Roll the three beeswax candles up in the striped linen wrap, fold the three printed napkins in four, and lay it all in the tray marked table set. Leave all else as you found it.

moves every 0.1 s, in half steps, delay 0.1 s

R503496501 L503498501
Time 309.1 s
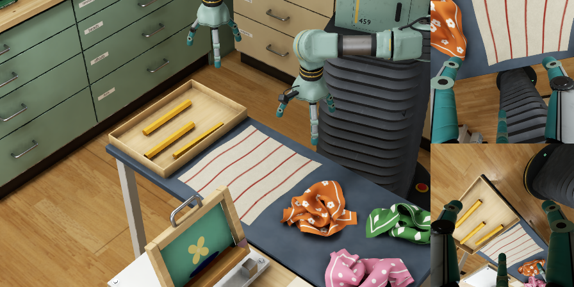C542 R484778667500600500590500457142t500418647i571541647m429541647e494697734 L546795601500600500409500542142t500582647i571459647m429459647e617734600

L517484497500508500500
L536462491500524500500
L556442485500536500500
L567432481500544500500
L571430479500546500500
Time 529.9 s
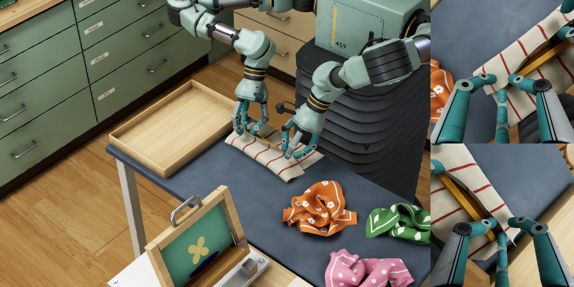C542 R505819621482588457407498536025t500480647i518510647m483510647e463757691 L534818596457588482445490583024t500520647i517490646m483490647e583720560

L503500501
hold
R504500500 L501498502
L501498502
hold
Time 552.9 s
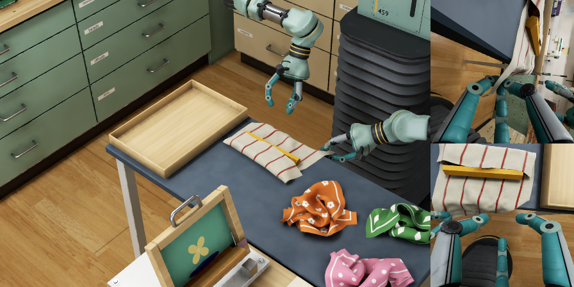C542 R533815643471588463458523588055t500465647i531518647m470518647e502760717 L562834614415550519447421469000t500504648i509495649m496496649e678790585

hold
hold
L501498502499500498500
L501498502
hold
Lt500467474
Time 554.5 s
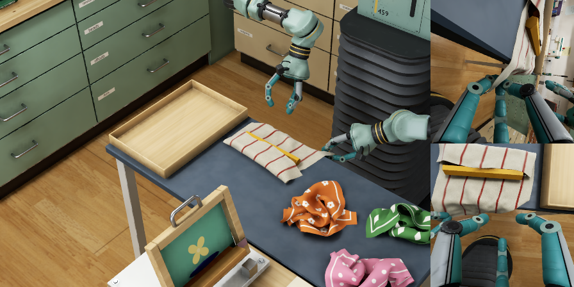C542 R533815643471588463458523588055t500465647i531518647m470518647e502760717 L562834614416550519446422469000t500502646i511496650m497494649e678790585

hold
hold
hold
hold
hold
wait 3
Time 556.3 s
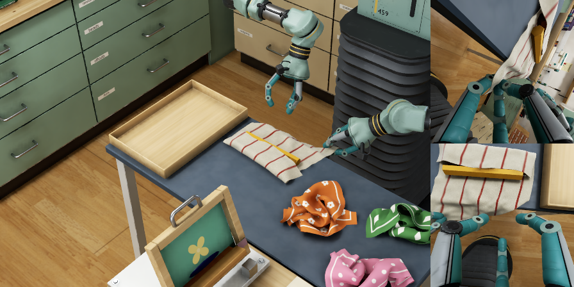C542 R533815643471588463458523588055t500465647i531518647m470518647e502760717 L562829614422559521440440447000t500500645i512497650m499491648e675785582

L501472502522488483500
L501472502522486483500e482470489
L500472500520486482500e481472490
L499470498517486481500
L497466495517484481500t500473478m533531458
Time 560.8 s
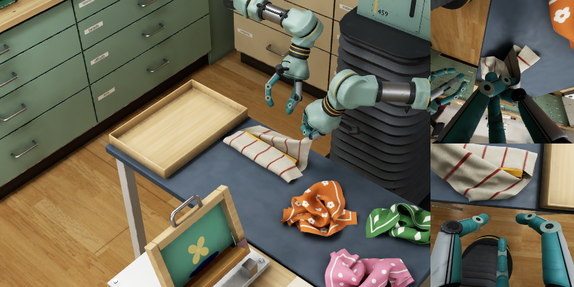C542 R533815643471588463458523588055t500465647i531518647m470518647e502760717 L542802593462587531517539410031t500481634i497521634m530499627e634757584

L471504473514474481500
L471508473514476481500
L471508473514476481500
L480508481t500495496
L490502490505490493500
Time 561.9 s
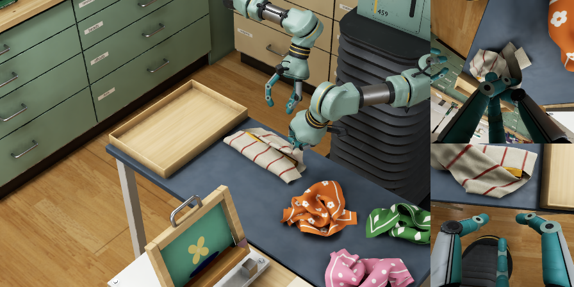C542 R533815643471588463458523588055t500465647i531518647m470518647e502760717 L535805587468588534538545419031t500481634i496521634m530499627e620755591

R492496477515476498500t500504500i497498500m503498500
R492496473517470497500t500508498i490494497m510494497
R492496473520468498500t500517494i480488491m520488491 Lm500518492
R492498473520466498500t500499501i502501501m498501501
R492498473521466497500
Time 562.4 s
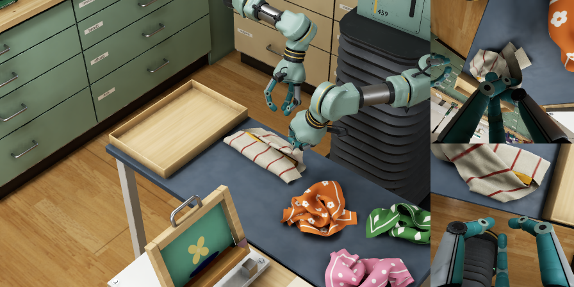C542 R531815639478592468443515581018t500481643i514508641m486508641e503758715 L535805587468588534538545419031t500481634i496521634m530499627e621755591

R492500473521466497500
R493500474521466497500
R493500474520466498500
R493500476519466496500
R492500477520466498500
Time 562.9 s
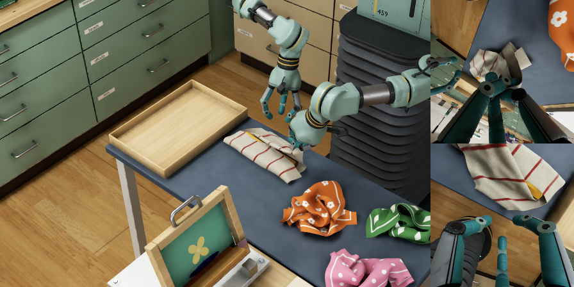C542 R529816634486597478426505567043t500471647i526515646m474515646e505754709 L535805587468588534538545419031t500481634i496521634m530499627e621755591

R493502479520468498500
R494502478520468498500
R494502478520468498500
R495502480520466498500
R495508480517472497500
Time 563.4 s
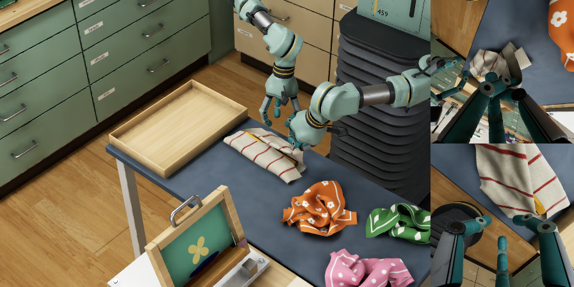C542 R528817629492599489412498548043t500470647i526515646m474515646e508751702 L535805587468588534538545419031t500481634i496521634m530499627e621755591

R495514480511482499500
R495524482
R497530486
R497530490
R499526494
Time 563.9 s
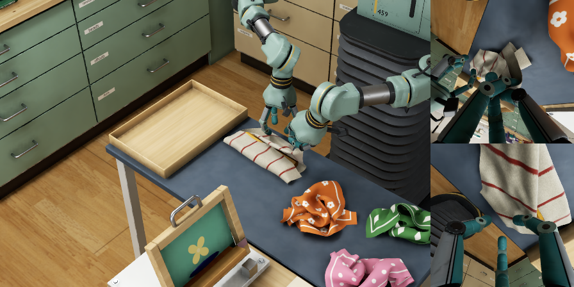C542 R527822625493600495408496539043t500470647i526515646m474515646e511751696 L535805587468588534538545419031t500481634i496521634m530499627e621755591

R500520496
R499514498
R500510500
hold
hold
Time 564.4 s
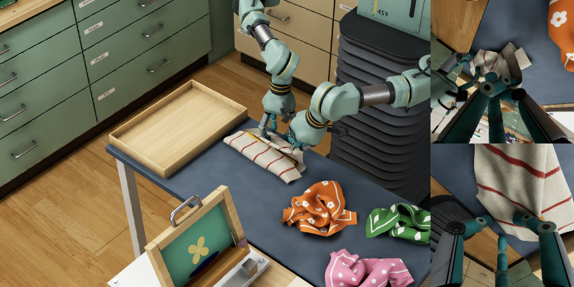C542 R526826625493600495408496539043t500470647i526515646m474515646e512754695 L535805587468588534538545419031t500481634i496521634m530499627e621755591

hold
hold
R500496500504500495500
R497496499508500489500
R499496498508500489500
R500496500
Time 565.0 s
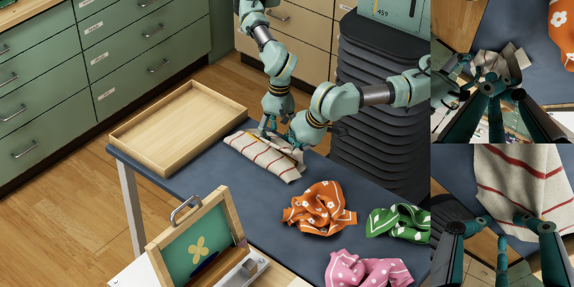C542 R526826624496600497408498539043t500470647i526515646m474515646e512755694 L535805587468588534538545419031t500481634i496521634m530499627e621755591

hold
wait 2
Rt500502500i498499500m502499500
R500496500t500507498i492496498m507496498
Rt500504500i496498500m504498500
R497496499t500504499i495497499m505497499
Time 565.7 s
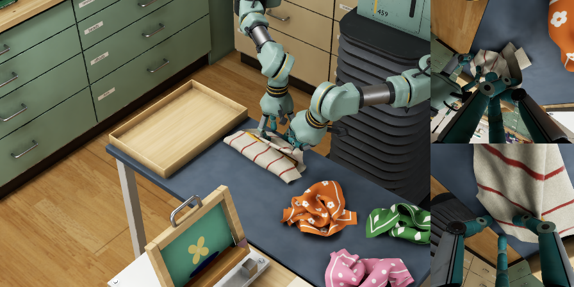C542 R526826624499600499408499539039t500473646i524514646m476514646e512755693 L535805587468588534538545419031t500481634i496521634m530499627e621755591

Rt500501501i500500501m500500501
R497498499t500502499i497498499m503498499
Rt500508497i490494496m510494496
R499498498t500514494i482489491m518490491
Rt500514494i483490491m517490491
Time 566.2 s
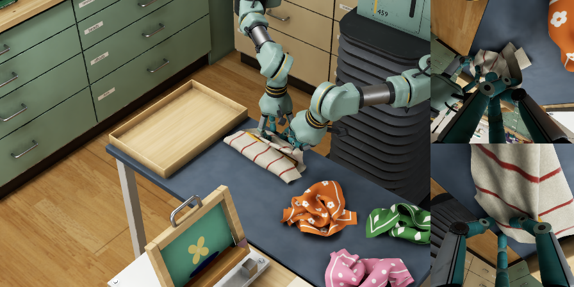C542 R525825624498600499408499539026t500478645i518510645m482510645e513754693 L535805587468588534538545419031t500481634i496521634m530499627e621755591

R500496500t500510496i488493494
R500496500t500506499m508496497
R499496498i491497496
Rt500506498i491496496m509496496
R497498499t500507497i489495495m510496495
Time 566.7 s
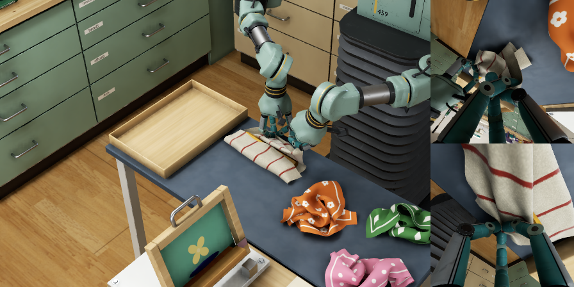C542 R525825623499600499408499539002t500490642i508503641m492503641e513754693 L535805587468588534538545419031t500481634i496521634m530500627e621755591

hold
R497496499m511496495
Rt500508497i488495494m511495494
R500496500
Rt500509496i487494493m512495493
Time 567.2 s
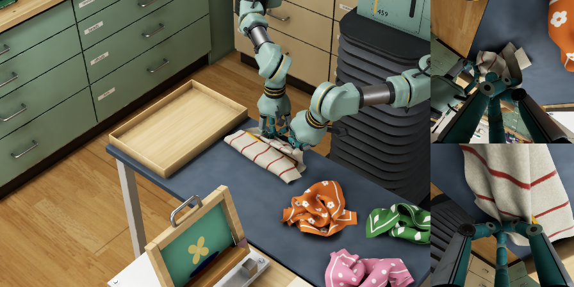C542 R524825623499600499408499539001t500490643i508503642m493502642e513754692 L535805587468588534538545419031t500481634i496521634m530500627e621755591

hold
Rt500509495m513495493
hold
Ri486493492
Rt500510495
hold
hold
Rm514494492
hold
Rt500511494
Ri485492491
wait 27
R501496502
R501488502
R500480504
R499474507
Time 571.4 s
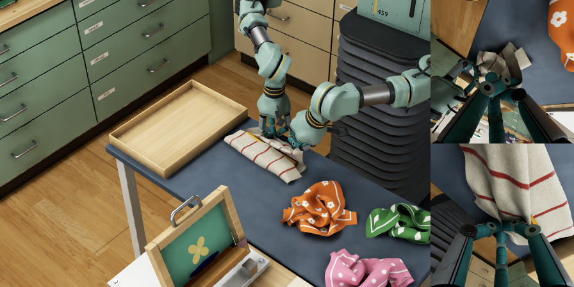C542 R524825623499600499408499539000t500491644i507503644m493502643e513754692 L535805587468588534538545419031t500481634i496522634m530500627e621755591

R499472510
R497472511
R498472513500498500500
R496474514498492501500
R495476516495486503500
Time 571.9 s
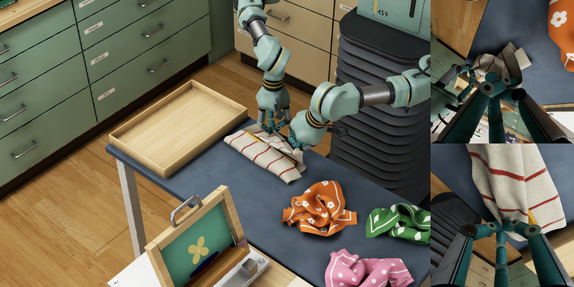C542 R523820624499600498407499538000t500491644i507503644m493502643e512751694 L535805587468588534538545419031t500481634i496522634m530500627e621755591

R493478520493480504500
R492478523491478505500
R490478526491478505500
R489480529490476506500
R486480533490476506500
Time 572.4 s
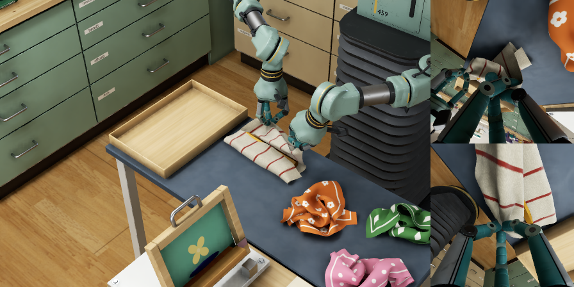C542 R521816628496600493403498525000t500491644i507503644m493502643e509748700 L535805587468588534538545419031t500481634i496522634m530500627e621755591

R486482533491478505500
R490486524495484503500
hold
hold
hold
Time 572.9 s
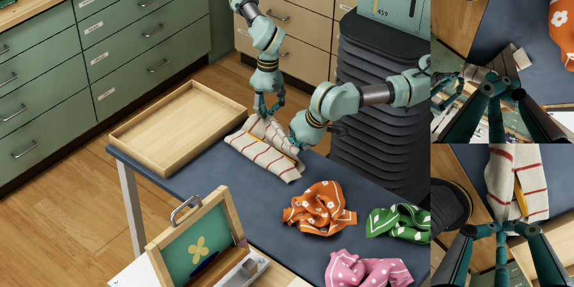C542 R519813632495599488401497513000t500491644i507503644m493502643e505746708 L535805587468588534538545419031t500481634i496522634m530500627e621755591

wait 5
R504498503498500501500
hold
hold
hold
hold
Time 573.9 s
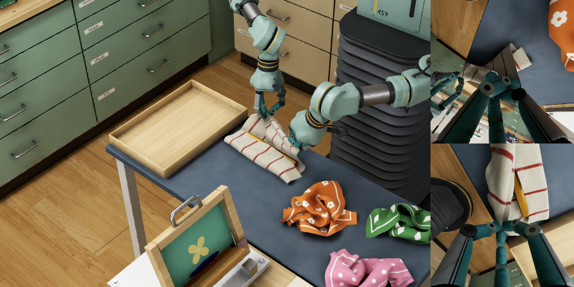C542 R519813633495599487401497513000t500491644i507503644m493502643e505747708 L535805587468588534538545419031t500481634i496522634m530500627e621755591

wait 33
R505500504505504497500 L510496510497506504500
R508502509509510492500 L514494517493512508500
R510504513513514490500 L520492523492516514500
R512506514515516489500 L521492525490518515500
R512508514515514489500 L522494527488518516500
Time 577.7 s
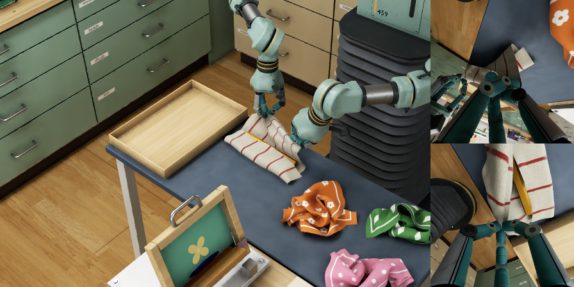C542 R520814634498600492402499518000t500491644i507503644m493502643e506747707 L537804589466588533531544416031t500481634i496522634m530500627e624755589

R510510513515516487500 L522494527488518516500
R510512513515516487500 L524496526488518516500
R509512511514514488500 L523496528490518515500
R509514511509510492500 L524498530
R510516513 L524500530
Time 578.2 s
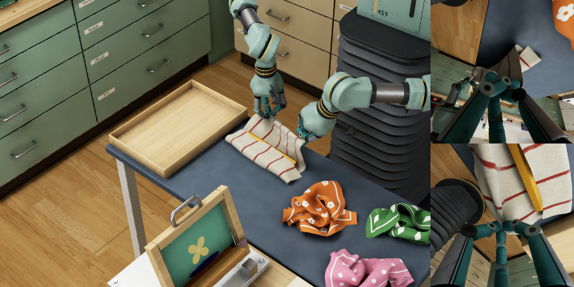C542 R522817636506600502404505529000t500491644i507503644m493502643e507748704 L541804594461587531516539409031t500481634i496522634m530500627e633757585

R508520514 L524502530499504503500
R507522512 L524504530
R507524512 L525506532
R508522509 L526508529
R507516508 L519506521
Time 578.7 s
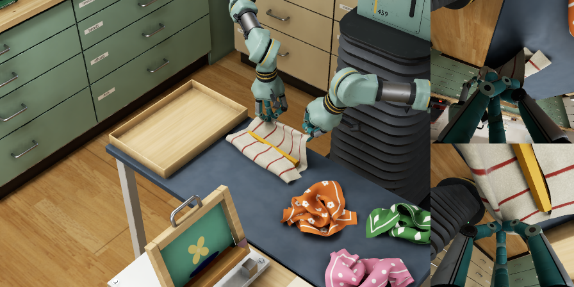C542 R523822639507600504405506530000t500491644i507503644m493502643e506751705 L545805600460587531513538409031t500481634i496522634m530500627e638759582

hold
Li474496482
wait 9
Rt500508496i489495493m510497494
Rt500496500i501501499m499503500
Rt500486502i512508502m488510503
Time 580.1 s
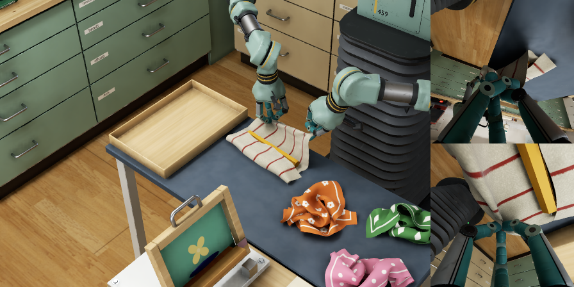C542 R523823639507600504405506530000t500491644i507503644m493502643e506752705 L547806602461587531513539409031t500481634i496522634m530500627e640760582

Rt500483502i515510503m485511503
Ri514509503m485510503
Ri507504502m492505502
Rm497502501
hold
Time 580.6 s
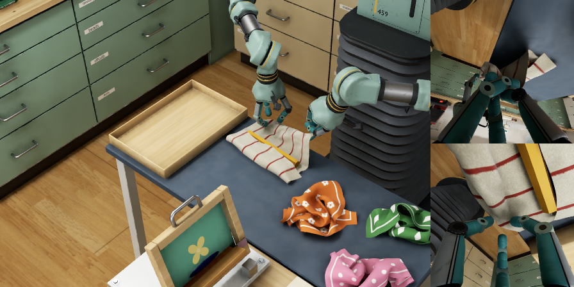C542 R523823639507600504405506530036t500474646i522513646m478513646e506752705 L547806602461587531513539409031t500481634i496522634m530500627e640760582

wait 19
R503486505t500497501i503502500m497501500 L502496499
R502476508 L500494496
R504468511t500497500 L496492493
R505468513m499501500 L496492493
R505474513 L496494493500498500500
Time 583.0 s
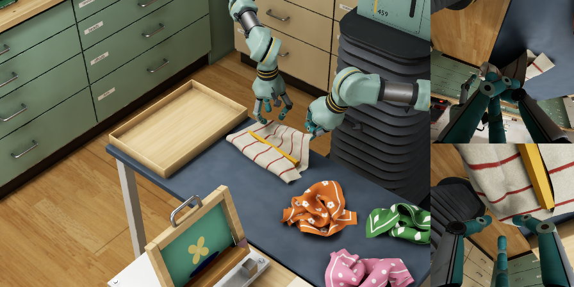C542 R524820640507600504405506530043t500470647i525515647m474514647e506751706 L546805601461587531513539409031t500481634i496522634m530500627e640760582

R504480511500502500500t500497500i503502500m497502500 L496494493
R507488512491508500500t500495500i505503500m495503500 L495494491
R507492512481516504500e484522541 L495494491498500501500e489500504
R508496514473524506500 L493494492e489492504
R507498517471526505500 L493494492e487496505
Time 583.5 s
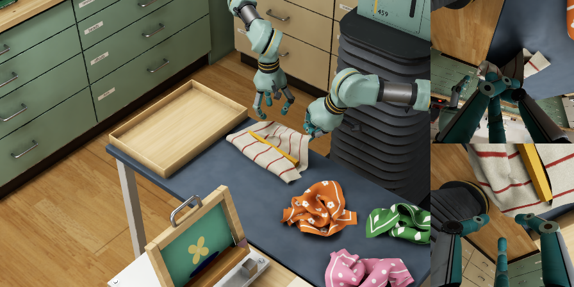C542 R525818642506600498406507535053t500466647i530517647m470517647e504750711 L545805599460587531514538409031t500481634i496522634m530500627e639759582

R509498516469528506500 L493494492e487496505
R509498516469528506500 L495494491e487498505
R510500513469526506500 L495494491
R510500513469526506500 L494494490
R511502512469526506500 L494494490
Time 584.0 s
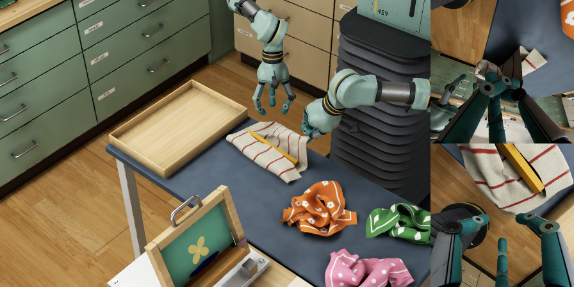C542 R526818644500597476414512550054t500465647i530518647m469518647e501756723 L543804597460587530513538409031t500481634i496522634m530500627e637758583

R512504514469528506500 L493494492
R512504514468528504500 L493494492
R512506514468526504500 L493494492
R512508514469526506500 L494496490
R512508514471526505500 L494496490
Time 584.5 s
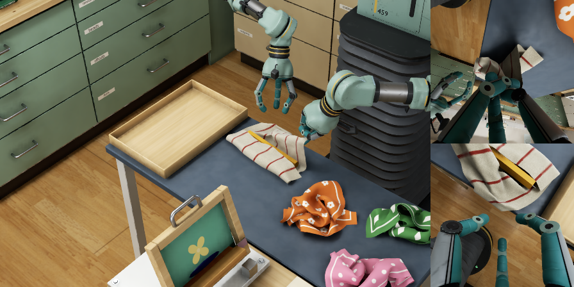C542 R527819647489589455425522563054t500465647i530518647m469518647e500764734 L541803594460587530513538408031t500481634i496522634m530500627e635757584

R509504509479518503500 L496496493
R507500505
hold
hold
hold
